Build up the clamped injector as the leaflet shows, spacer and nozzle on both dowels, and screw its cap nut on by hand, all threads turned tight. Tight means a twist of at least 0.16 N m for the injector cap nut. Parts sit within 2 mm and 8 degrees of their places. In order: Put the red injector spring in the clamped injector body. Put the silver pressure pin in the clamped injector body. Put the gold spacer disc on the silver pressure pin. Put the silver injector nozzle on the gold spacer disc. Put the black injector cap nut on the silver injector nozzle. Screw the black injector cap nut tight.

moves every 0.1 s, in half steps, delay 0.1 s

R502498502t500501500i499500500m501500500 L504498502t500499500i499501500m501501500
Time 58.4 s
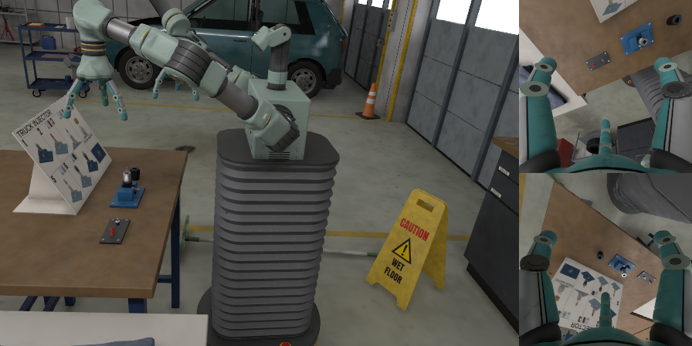C524 R433592616500600500514500401142t500418647i571541647m429541647e432557682 L398584524500600500486500599142t500582647i571459647m429459647e463542502

R501504510500498500500t500509500i492496500m508496500 L504484502t500491500i492505500m508505500
R495516526500496500500t500512500i490494500m510494500 L504462502t500488500i490506500m510506500
R487534551500492500500t500511500i491494500m509494500 L504430502t500489500i490505500m510505500
R478550577500488500500t500508499i491495499m509495499 L508398504t500492500i491505500m509505500
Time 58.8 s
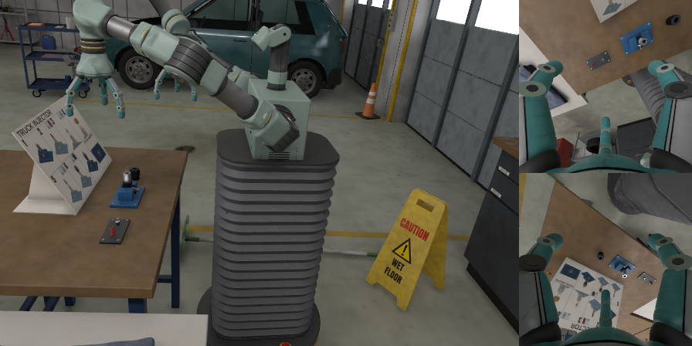C524 R432593618500600500515500401128t500428647i562536647m438536647e432558683 L398581523500600500486500599128t500572647i562464647m438464647e463541503

R473564598500484500500t500506500i491495500m509495500 L526396509500488500500t500494500i490505500m510505500
R469572608500482500500t500505500i491495500m509495500 L553416515500468502500t500495500i490506500m510506500
R470572610500482500500t500506500i490494500m510494500 L573468518500448500500t500495500i491506500m509506500
R471570604500484500500t500507500i490494500m510494500 L585522518500436500500t500493500i490506500m510506500
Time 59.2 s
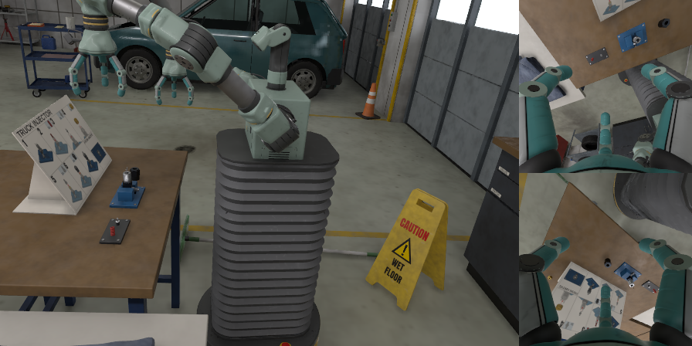C524 R428602630500600500522500402109t500435647i553531647m447531647e436565696 L400568524500600500481500598108t500565647i553469647m447469647e465534510

R471568600500484502500t500508500i490494500m510494500 L589564514500430500500t500492500i490506500m510506500
R469572602502482502500t500508500i490494500m510494500 L589592514500430500500t500492500i490506500m510506500
R467574606502482502500t500508500i490494500m510494500 L587608514500428500500t500492500i490506500m510506500
R468576612502482500500t500508500i490494500m510494500 L583618514500428500500t500492500i489506500m511506500
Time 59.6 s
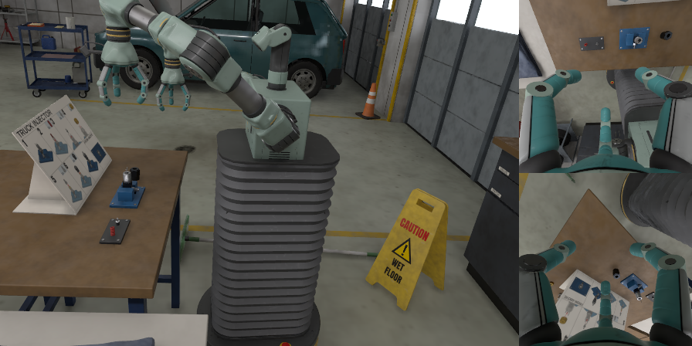C524 R423614648500600500532500405082t500445647i540523647m460523647e444573711 L414576527500600500445500584082t500555647i540477647m460477647e473536497

R468576614500482500500t500508500i489494500m511494500 L577626508500424500500t500491500i489506500m511506500
R468576612500482500500t500511500i490494500m510494500 L564632501502420500500t500489500i489506500m511506500
R471570606500482502500t500512500i495497500m505497500 L548636490502418500500t500488500i489506500m511506500
R475560589502484502500t500512500i496498500m504498500 L527638477502416500500t500488500i495503500m505503500
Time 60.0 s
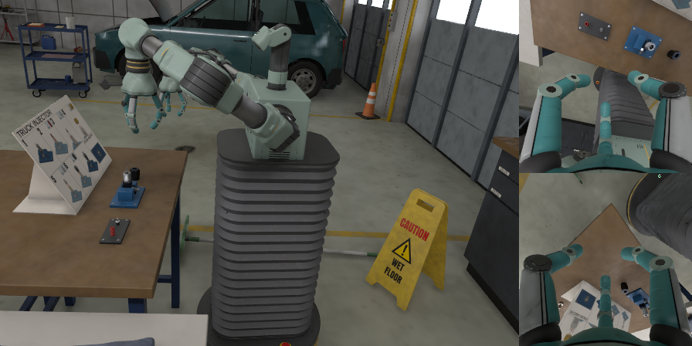C524 R417626665501600499541499409056t500457647i528516647m472516647e454581722 L425596528500600499417500556055t500543647i528484647m472484647e476548482

R479546569502488502500t500508500i499499500m501499500 L508638466502416500500t500487500i496503500m504503500
R488530547t500506499i490494497m510494497 L490636456500418500500t500487500
R493518528t500502500i499500500m501500500 L473632449500422500500t500494498i490506496m510506496
Rt500505499i495497498m505497498 L459626442500426500500t500497500i499500500m501500500
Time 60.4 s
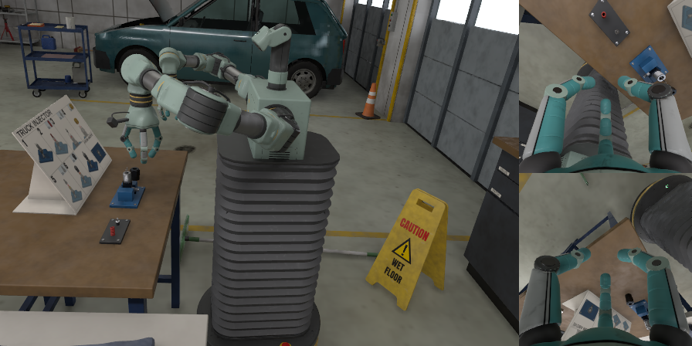C524 R414634676500600500546500411041t500467646i523513646m477513646e460585728 L426617523500600500401500515037t500528647i522488647m478488647e476562474

Rt500502500i504502501m496502501 L449622439500430500500t500498500
Rt500502500 L443618435500438500500
L443618435500442502500
L443616437500444502500
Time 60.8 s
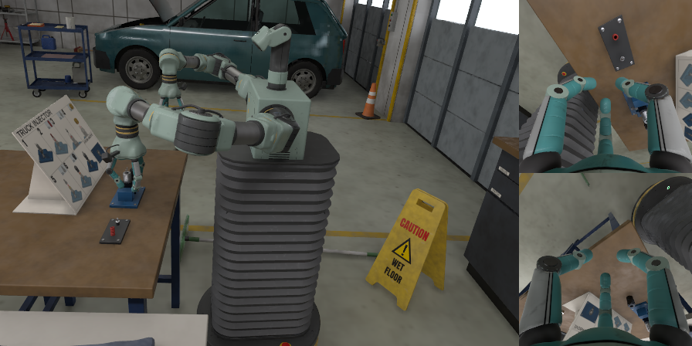C524 R414635678500600500546500411042t500470646i525514646m475514646e461586728 L418636514501600500402501479034t500525647i521488647m479488647e473575471

L449608445498446502500
L460590456498450502500
L472570469498458502500
L485546481500472502500
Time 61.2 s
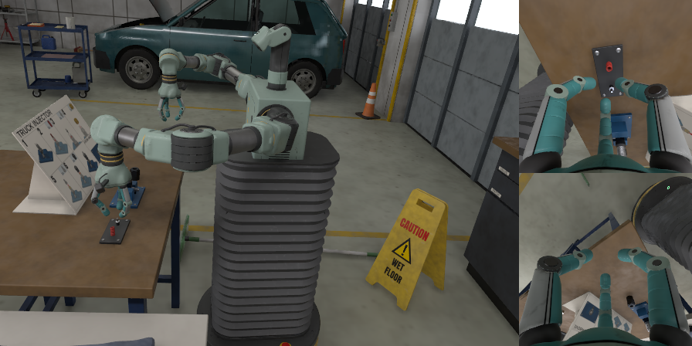C524 R414635677500600500546500411043t500470646i526515646m474515646e461586728 L410653506500600500412500452034t500525647i522487647m478487647e471585471

L493528490
L500512496
L502504498500498500500
hold
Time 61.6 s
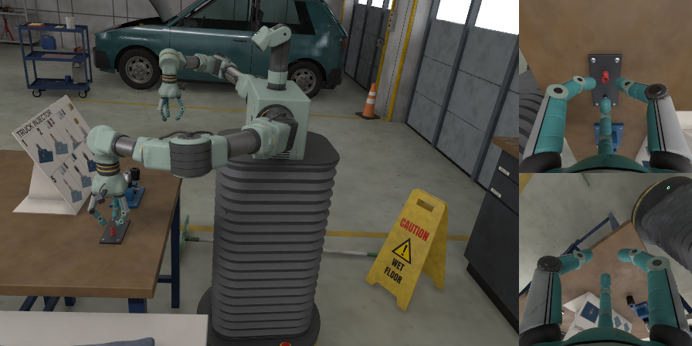C524 R414635677500600500546500411043t500470646i526515646m474515646e461586728 L408658504500600500417500444034t500525647i522487647m478487647e470589471

L502498500
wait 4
R504496500 L504496500
R504494498 L504494500
hold
hold
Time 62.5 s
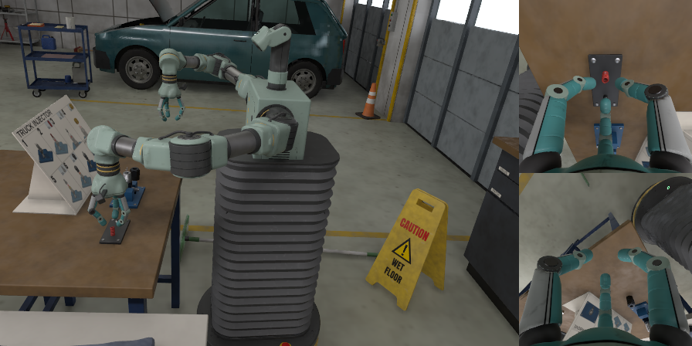C524 R414635677500600500546500411043t500470646i526515646m474515646e461586728 L408658504500600500417500444034t500525647i522487647m478487647e470589471

hold
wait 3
L504504500
L504510498
L504518498
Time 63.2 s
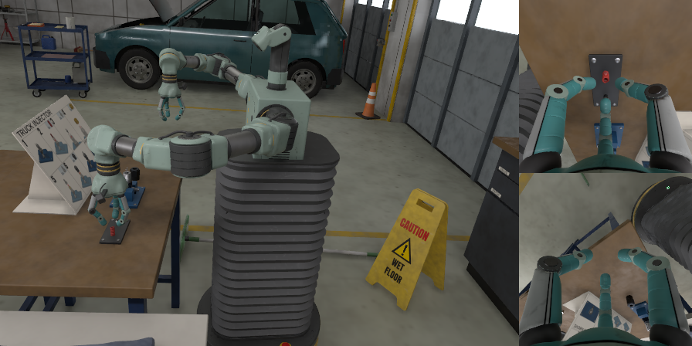C524 R414634677500600500546500411043t500470646i526515646m474515646e461586728 L408658504500600500417500444034t500525647i522487647m478487647e470589471

L502522498
L502522500
L502518500
L502512500
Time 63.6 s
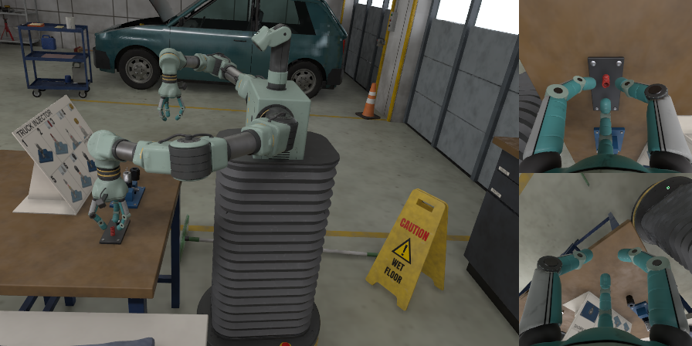C524 R414634677500600500546500411043t500470646i526515646m474515646e461586728 L409661504500600500417500444034t500525647i522487647m478487647e470591470

L502508500
hold
hold
hold
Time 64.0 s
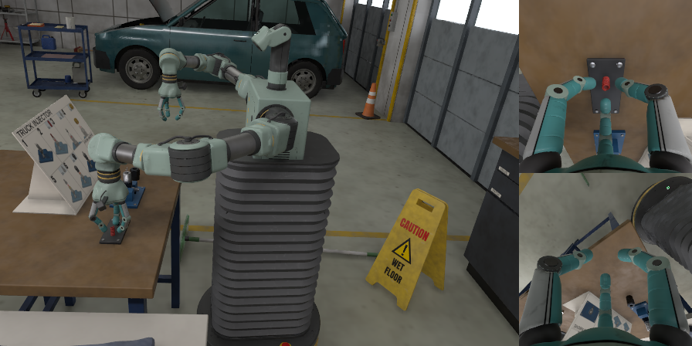C524 R414634677500600500546500411043t500470646i526515646m474515646e461586728 L409663504500600500417500444034t500525647i522487647m478487647e470592471

hold
Lt500489500i490506500
hold
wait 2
Lt500498500i497502499
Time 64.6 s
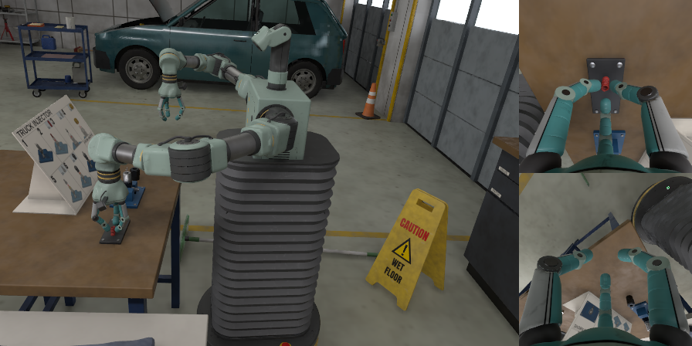C524 R414634677500600500546500411043t500470646i526515646m474515646e461586728 L408663504500600500417500444021t500515647i514492647m478487647e470592471

Lt500497499i496502498
Lt500496498i495503497
Lt500495498i495504497
Lt500495498i495505497
